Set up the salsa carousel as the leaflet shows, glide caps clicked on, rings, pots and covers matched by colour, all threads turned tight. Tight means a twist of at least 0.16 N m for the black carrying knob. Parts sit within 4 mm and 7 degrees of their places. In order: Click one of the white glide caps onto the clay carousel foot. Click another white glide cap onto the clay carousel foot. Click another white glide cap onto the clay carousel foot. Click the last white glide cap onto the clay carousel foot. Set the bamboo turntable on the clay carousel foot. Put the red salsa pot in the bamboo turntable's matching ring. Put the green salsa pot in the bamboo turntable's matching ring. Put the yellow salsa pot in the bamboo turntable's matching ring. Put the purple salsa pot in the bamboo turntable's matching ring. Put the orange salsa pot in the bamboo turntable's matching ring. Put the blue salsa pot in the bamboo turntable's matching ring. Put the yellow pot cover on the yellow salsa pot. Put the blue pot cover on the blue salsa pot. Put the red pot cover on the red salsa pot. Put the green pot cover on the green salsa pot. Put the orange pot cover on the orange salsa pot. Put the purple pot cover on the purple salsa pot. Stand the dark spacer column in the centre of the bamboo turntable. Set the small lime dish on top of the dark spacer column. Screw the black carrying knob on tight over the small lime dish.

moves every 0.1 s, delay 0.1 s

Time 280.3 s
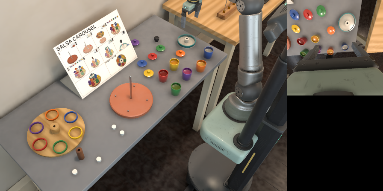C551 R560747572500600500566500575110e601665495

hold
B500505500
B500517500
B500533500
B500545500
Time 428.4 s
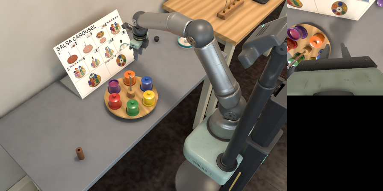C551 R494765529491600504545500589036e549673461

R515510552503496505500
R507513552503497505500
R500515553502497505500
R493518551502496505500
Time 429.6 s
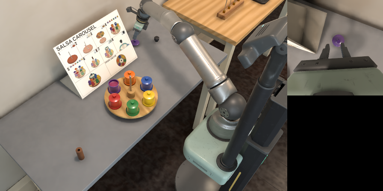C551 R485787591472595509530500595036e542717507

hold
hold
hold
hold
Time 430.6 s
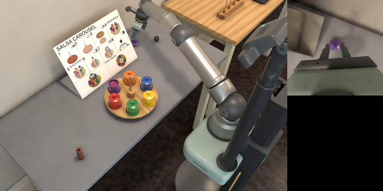C551 R483788593470595509530500596036e542718508

R500513500
R500519500
R501520500
R501516500
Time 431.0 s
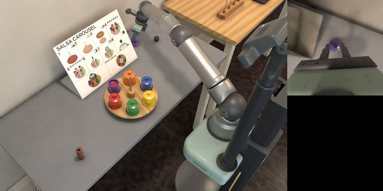C551 R484794593470595509530500596036e541720509

R500510500
R500504500
R500501500
hold
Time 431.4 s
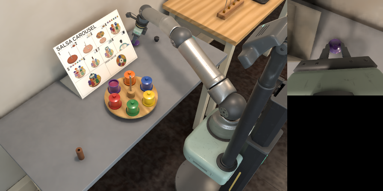C551 R484798593470595509530500595036e541721509

R500500500500500500464
hold
hold
hold
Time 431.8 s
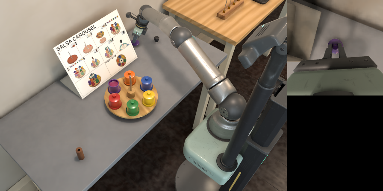C551 R484798593470595509530500595016e541721509

hold
hold
R500489500e498496496
R502478497
R507466489
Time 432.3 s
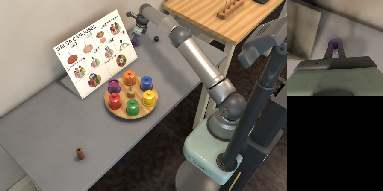C551 R485791592470595509530500595016e541719508

R515460480
R521462470500501500500
R526470464
R528473462
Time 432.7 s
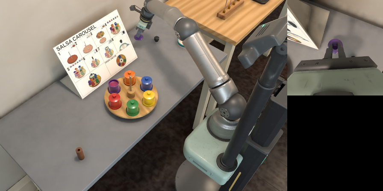C551 R493777580470595510531500595016e546696495

R527473461
R524475459499501499500
R519477456e516465460
R511479453
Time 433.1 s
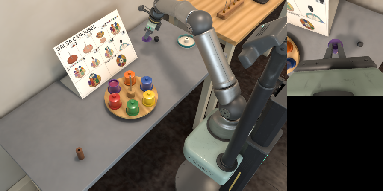C551 R504766562470595510532500595016e555678479

R501482450500501499500
R490487450
R481492451499501500500
R473497454499501500500
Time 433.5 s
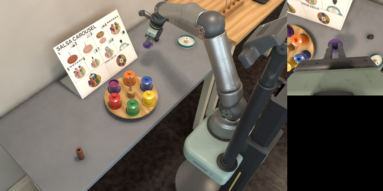C551 R499760538471595511533500594016e561668463

R468499456500501500500
R466501457
R465502459500501500500
R465503459
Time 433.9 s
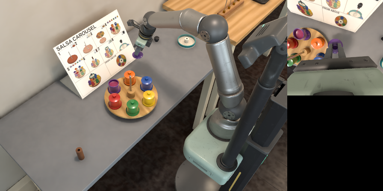C551 R484761519471595511535499594016e559666455

R464502459499501500500
R465501459
R465502459500501500500e486504483
R465503459e484506482
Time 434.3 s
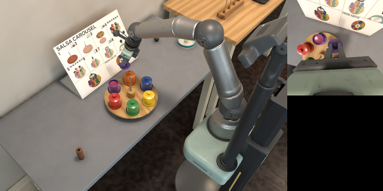C551 R470761503471595511536500593016e554668448

R467505462500501501500
R478511474
R489515487
R496512496
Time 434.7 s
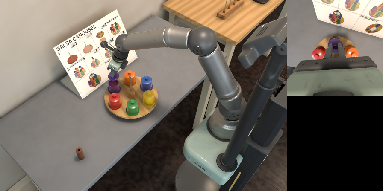C551 R460766491471595512537500593016e548670444

R499504499
hold
hold
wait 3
R500506500
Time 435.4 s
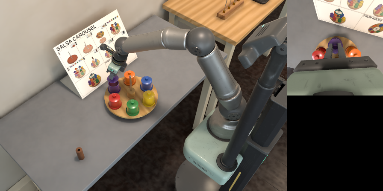C551 R460767490471595511537500593016e548671444

R501512500
R501514500
R500513500
R500512500
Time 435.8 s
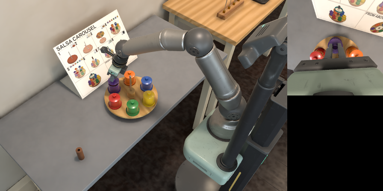C551 R460773490471595511537500593016e546672445

R500509500
R500504499
hold
hold
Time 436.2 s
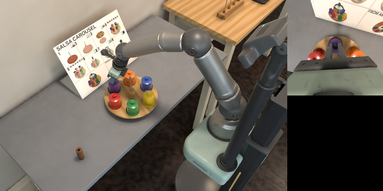C551 R460775490471595511537500593016e545672445

hold
R500501500500500500515
hold
hold
hold
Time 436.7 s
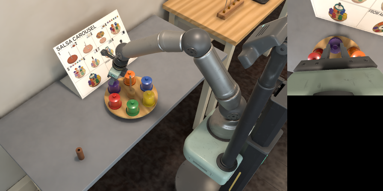C551 R460775490471595511537500593031e545672445

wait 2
R500490500
R499480496500499499500
R494480481499497498500
R487485465499494496500
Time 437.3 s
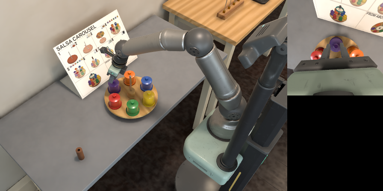C551 R459769487472595510535500594031e547671443

R484491454499491495500
R483496451499490495514
R482498450499491495500
R482500450499491495500
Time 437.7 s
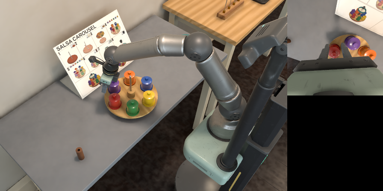C551 R452766465478597506522499598045e544673437

R483502449499490495500e486509483
R483503450499490495500
R482506450499491495500
R482509452499491496500
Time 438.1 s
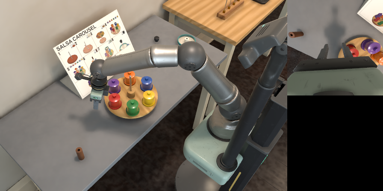C551 R444768443485599502507499600045e537678430

R483511452500490496500
R484512451500490495500
R483514452500491495500
R483516453500491496500
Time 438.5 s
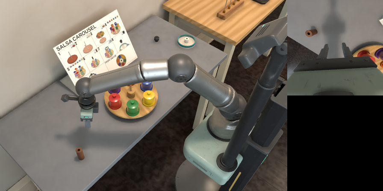C551 R437773421493600500492499600045e528687423

R484516453500491496500
R485515455500492496500
R488512465500494496500
R492509476500495498500
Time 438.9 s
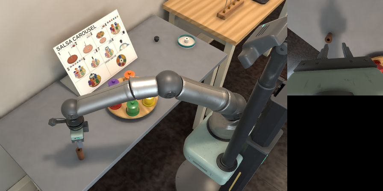C551 R431780401500600500479500598045e518699416

R495504489500497499500
R498501497
hold
hold
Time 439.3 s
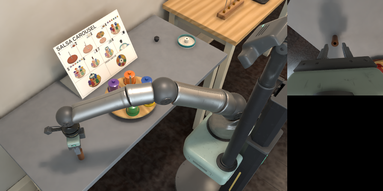C551 R430781400500600500478500597045e517702414

hold
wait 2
R500507500
R500516499
R500523499
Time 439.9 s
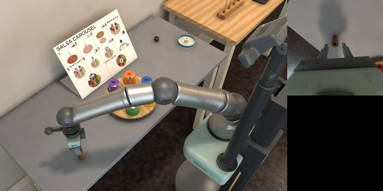C551 R430785399500600500478500598045e516703414

R500524500e497507495
R500519500
R500511500
R500505500
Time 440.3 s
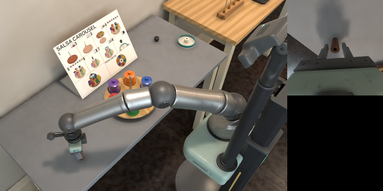C551 R430792399500600500478500598045e515706413

hold
hold
R500500500500500500469
hold
hold
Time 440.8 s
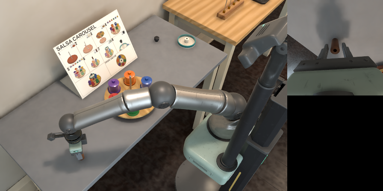C551 R430792399500600500478500598026e515706413

hold
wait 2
R501491501
R503480504500501500500
R511472516500504500500
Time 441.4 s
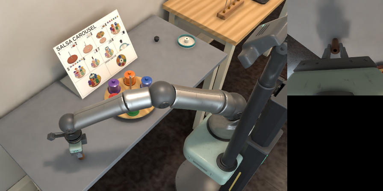C551 R430788400500600500478500598026e516704414

R519471529500506500500
R524471536500507500500
R525473538500508500500
R526474539500509499500
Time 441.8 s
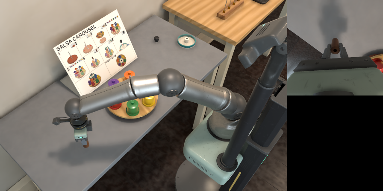C551 R438777413500600500487500599026e526689420

R526474539500509499500
R526474538500508500500
R526474538500508500500
R526474539500508499500
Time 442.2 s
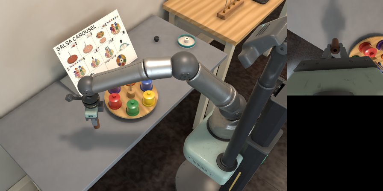C551 R450766430499600500500500600026e538677427

R526474539501508499500e524484510
R526474539501508499500e524485509
R526474537500508499500e523486511
R525475539500508500500e522487511
